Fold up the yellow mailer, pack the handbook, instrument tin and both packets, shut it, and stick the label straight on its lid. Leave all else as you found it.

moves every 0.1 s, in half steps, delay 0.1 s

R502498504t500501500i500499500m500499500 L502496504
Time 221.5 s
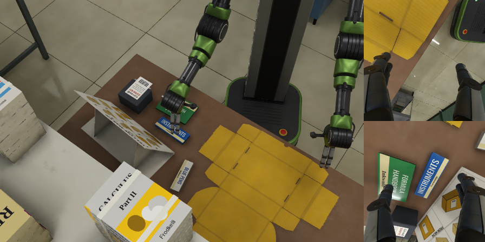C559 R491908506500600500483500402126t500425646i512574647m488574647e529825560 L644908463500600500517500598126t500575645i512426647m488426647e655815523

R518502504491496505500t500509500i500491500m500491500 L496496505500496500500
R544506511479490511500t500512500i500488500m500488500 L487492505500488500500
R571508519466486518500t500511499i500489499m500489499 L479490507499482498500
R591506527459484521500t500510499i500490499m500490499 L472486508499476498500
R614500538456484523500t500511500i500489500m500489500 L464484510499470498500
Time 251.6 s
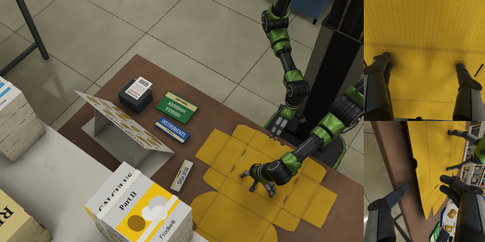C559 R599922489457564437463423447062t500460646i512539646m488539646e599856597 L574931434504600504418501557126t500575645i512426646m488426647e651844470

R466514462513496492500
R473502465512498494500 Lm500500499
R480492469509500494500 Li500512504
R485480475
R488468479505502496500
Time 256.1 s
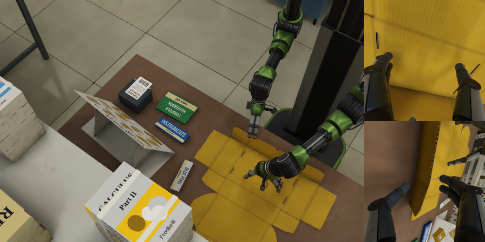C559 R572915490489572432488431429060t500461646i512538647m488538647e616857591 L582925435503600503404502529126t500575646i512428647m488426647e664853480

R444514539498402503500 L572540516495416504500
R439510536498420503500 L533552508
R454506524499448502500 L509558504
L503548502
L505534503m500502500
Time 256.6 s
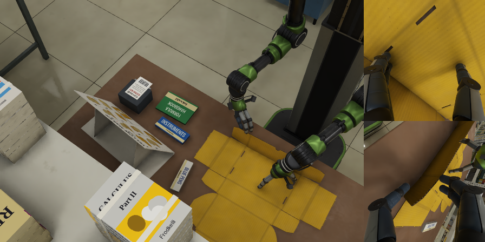C559 R563917497528571435530429436060t500461646i512538647m488538647e616859580 L595931437500600501403500475126t500575646i512425646m488424646e679859492

Lt500501499i500504501
R501502498 Li500504502m500505502
Lt500501499i500505502m500505502
Lm500506502
Lt500502500i500506503m500507503
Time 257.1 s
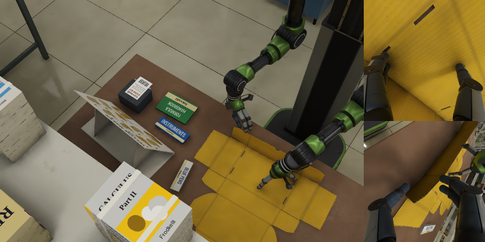C559 R563918498531571436533429438060t500461646i512538647m488538647e615859579 L595931437500600500403500475126t500574645i512423645m488423645e679859492

R495498489 Li500507503
R487498476 Lm500508503
R473492455503494502500 Li500508503m500508503
R455482428507484505500 Lm500508503
R456472406508472506500 Li500508503m500508503
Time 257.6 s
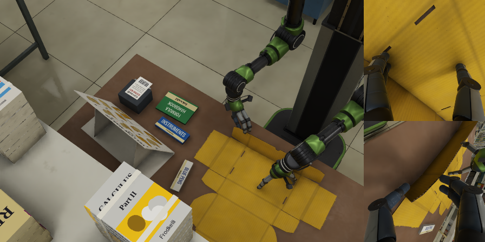C559 R561917495531571437534430437060t500461646i512538647m488538647e613860577 L595931437500600500403500475126t500575646i512424646m488424645e679859492

R470470392510466507500 L505534503m500509504
R497472388512464508500 Li500508504
R525478391512462508500 Li500509504m500510504
R554484401510462507500 Lt500501499
R575492416507462505500 Li500510504m500511504
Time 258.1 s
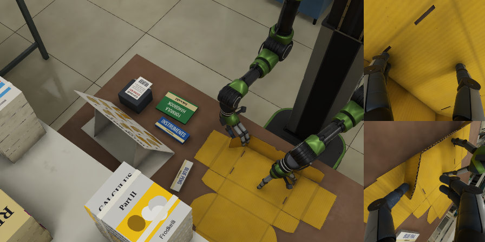C559 R557912476539577449550436442061t500460646i512538647m488538647e598860561 L595931437500600500403500475126t500575646i512424646m488424646e679859492

R594500438503462502500
R605508464500462500500t500502499 Li500511504m500512504
R607514489500466500500
R600520511500474500500 Li500512504m500512505
R581520524500482500500 Lm500512505
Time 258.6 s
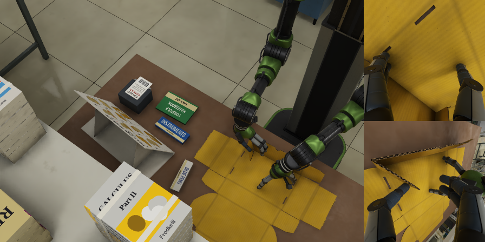C559 R575912465549579463565439455060t500461645i512538647m488538647e598859555 L595931437500600500403500475126t500576645i512424646m488424646e679859492

R560520529 Li500512504m500513504
R520508514498498499500t500501501 Lm500513504
R470494484498504499500 Li500512504
R423474466498514499500 Lt500499500
R395456469501524498500 Lt500499501i500512504m500513504
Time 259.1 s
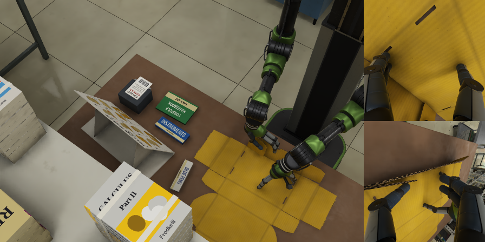C559 R585914469551579466568439460059t500462645i512538647m488538647e601860560 L595931437501600500403501475126t500576645i512425646m488425646e679859492

R386436492501532498500t500499500
R389410520501536498500 Lt500498502
R410412532500530500500 Lm500514505
R441438525500520500500t500499500 Li500513505
hold
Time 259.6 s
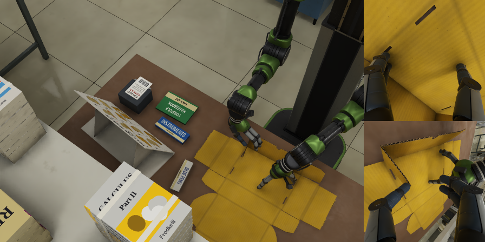C559 R565901468544578457559438448059t500462646i512538647m488538647e596859555 L595931437500600500403500475126t500576645i512425646m488425646e679859492

hold
Li500514505m500515505
Lt500498500
hold
Li500514504
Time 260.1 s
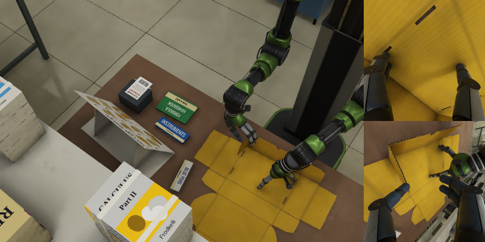C559 R562897470542578455557438446060t500461646i512538647m488538647e595859555 L595931437500600500403500475126t500576646i512425646m488425646e679859492

R473504486496500495500 L505534503i500515504
R429508465492502487500 Lt500497501m500516505
R385512445485504480500 Lt500497502
R357516433481506475500
R348520431477508474500 Lt500496502
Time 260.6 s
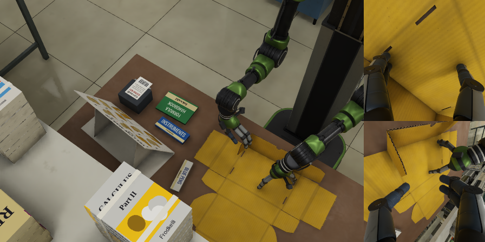C559 R554898466546574452553433448060t500461646i512538647m488538647e590857550 L595931437501600500403501475126t500576644i512426646m488426646e678859492

R346526430474510475500 Lt500496502i500515505
R357534435473512479500 Lt500496502
R378546445475514483500 Lt500496502
R399558452477516487500 Lm500516505
R432584461480520498500
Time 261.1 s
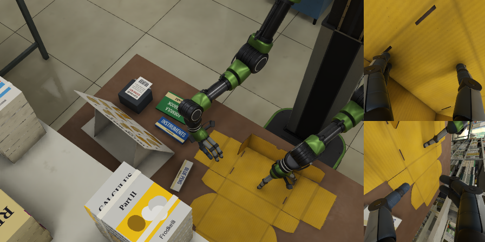C559 R526903453555556438537417458060t500461646i512538647m488538647e566845535 L595931437500600500403500475126t500576645i512425646m488425646e679859492

R468616468483526515500 Lt500496502m500517506
R498620479490526522500 Lt500495502
R509594487494520523500 Li500516506
R510556490
R511530491 Li500517506m500518506
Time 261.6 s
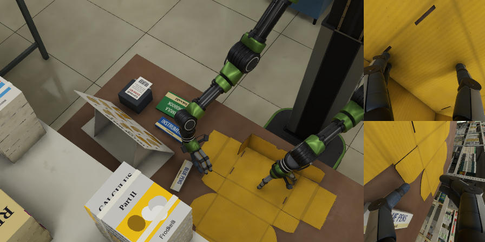C559 R518921447542551425536415463060t500461646i512538647m488538647e559838531 L595931437500600500403500475126t500575646i512425646m488425646e679859492

R512514489 Lm500518505
R516508487500500500500 Lm500518505
R518502488501498496500 Li500517505
R513494492502496494500t500497500 Lm500518505
R511486491503494492500t500497500
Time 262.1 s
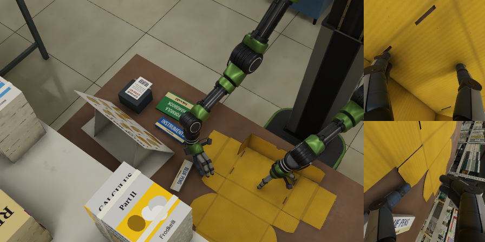C559 R519924445539552424538416462059t500462645i512538647m488538647e561840531 L595931437501600500403501475126t500575645i512425647m488425647e679859492

R510480492504494491500 Lm500519505
R510470490507492490500t500502500
R514460487512490489500 Li500518505
R524450480517490493500t500506500
R537442472519492496500t500507500
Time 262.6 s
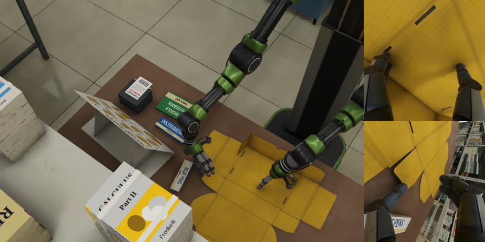C559 R520919444544553427536416461065t500456645i512538647m488538647e560838529 L595931437501600500403501475126t500575645i512425646m488426646e679859492

R555438463520496502500t500508500
R572440452519498504500t500508500 Lt500495502
R590452443517500504500t500508501 Li500519505
R602470434515500506500
R607494430513500506500t500498502 Lm500519506
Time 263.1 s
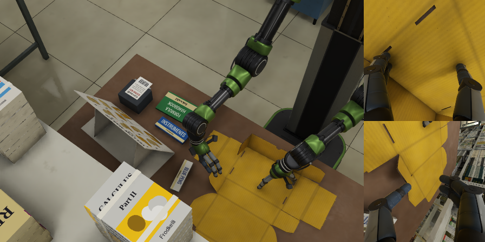C559 R528906438544564437540423450054t500467644i512538647m488538647e567841527 L595931437501600500403501475126t500576645i512426646m488426646e679859492

R605518429511500505500t500493502
R594542434509500504500t500490502
R583564440508500503500t500487501 Lt500493503
R564578454505500503500t500485501 Li500517506
R546582466t500487500
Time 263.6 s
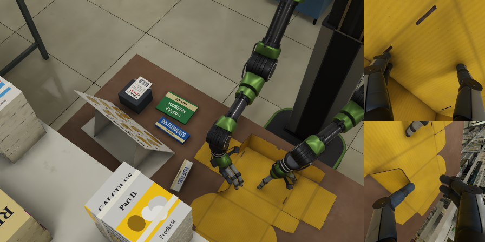C559 R548909426541570442543429445053t500468646i512538647m488538647e575841520 L595931437501600501403501475126t500576645i512427646m488426647e679859492

R529572479501500503500t500493500
R518562488497502505500
R511544495t500499500 Li500518505
R504528498495502504500
Rt500498501
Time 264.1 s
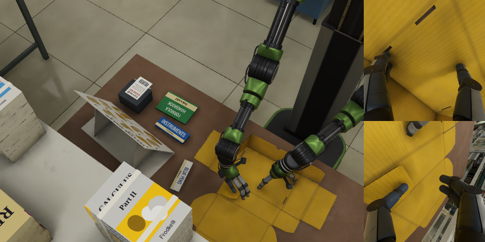C559 R553921421539571441545430444062t500459645i512538647m488538647e576837514 L595931437501600500403501475126t500575645i512426647m488426647e679859492

R507518497498500499500 Lt500493503
hold
Rt500493501
Rt500496501i500499500m500499500
R508506491509494511500t500508501i500491500m500491500 Lm500518505
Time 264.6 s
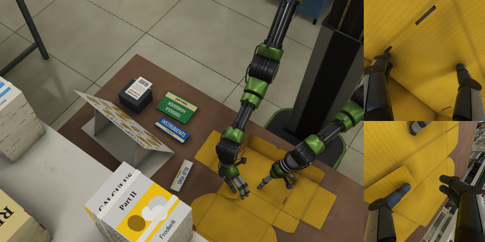C559 R553922422537572441546431444058t500463645i512538647m488538647e577837515 L595931437501600500403501475126t500576645i512426647m488426647e679859492

R511494488528486534500t500511501i500488500m500488500 Lt500492503
R507482493542476556500t500511501i500488500m500488500
R494474505549468570500t500505500i500489500m500489500
R482480522549466577500t500505500i500495500m500495500
R473486532546464578500t500502500i500499500m500499500
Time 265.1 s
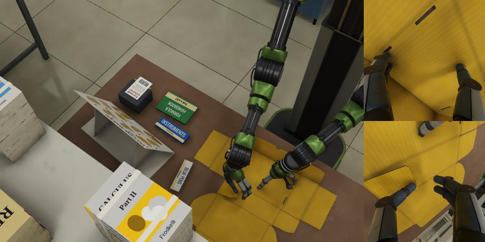C559 R554921422524588459565454440033t500475646i512525647m488525647e582835509 L595931437501600501403501474126t500575645i512426647m488426647e679859492

R464490538540470565500t500508498i500496499m500496499
R454488541534478546500t500512496i500492498m500492498
R449488542527490524500t500511496i500492498m500492498
R444490542518498505500t500495502i500501501m500501501
R443492541513502492500t500491503
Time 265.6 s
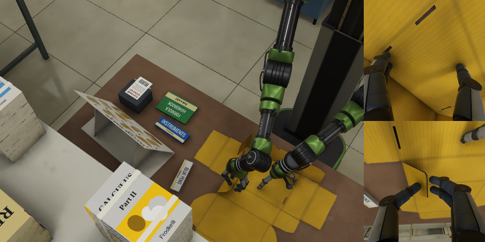C559 R547919430492599485586499448013t500487642i512517645m488517645e588834506 L595931437501600500403501475126t500575645i512426647m488426647e679859492

R442492538510500482500
R453494529508500481500
hold
hold
hold
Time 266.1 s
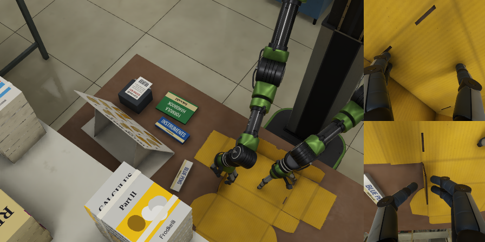C559 R537917437500600492585496448025t500478645i512520647m488520647e581833508 L595931437501600500403501475126t500575645i512426647m488426647e679859492

Li500518505
R498502499
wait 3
R497504501
hold
hold
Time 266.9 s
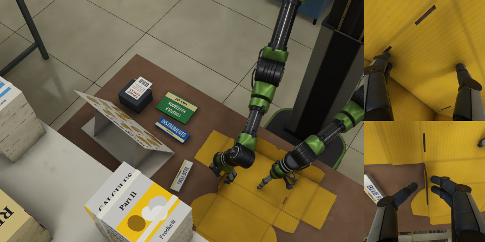C559 R537917437501600493585496448025t500478645i512520647m488520647e581833508 L595931437501600500403501475126t500575645i512426646m488426647e679859492

hold
Rt500501500i500499500m500499500 Lt500492503
Rt500505500i500495500m500495500
hold
Rt500505500i500495500m500495500
Rt500505500i500495500m500495500
Rt500505500i500495500m500495500
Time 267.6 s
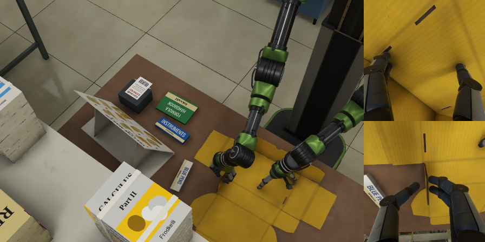C559 R537917438501600493585496448016t500483645i512516647m488516647e581833508 L595931437501600500403501475126t500575645i512426646m488426647e679859492

Rt500505500i500495500m500495500
Rt500505500i500494500m500494500
Rt500505500i500494500m500494500
Rt500505500i500494500m500494500
Rt500501499i500498499m500499499
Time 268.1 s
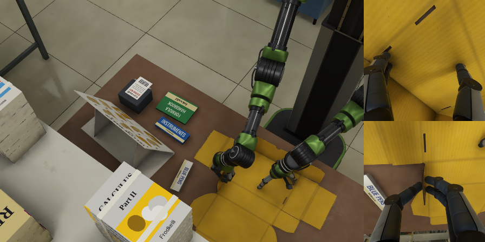C559 R537917438501600493585496448001t500490646i512509647m488508647e581833508 L595931437501600500403501475126t500575645i512426646m488426647e679859492

Rt500514492i500489494m500490494 Li500519505
Rt500525484i500480488m500481489
Rt500531479i500474485m500475486
Rt500529480
Rt500528481
